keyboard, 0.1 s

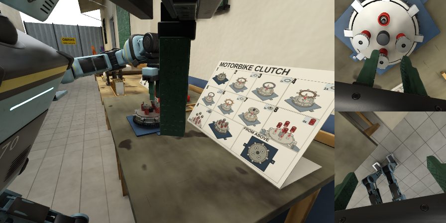R -4 55 59, 0 100 0, -14 0 -99, 110. L -49 185 649, -1 100 0, 48 0 87, 34. Base. Camera 307, 0 36 93, 100 -1 0

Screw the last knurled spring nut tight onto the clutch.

L> a10 w18 q3
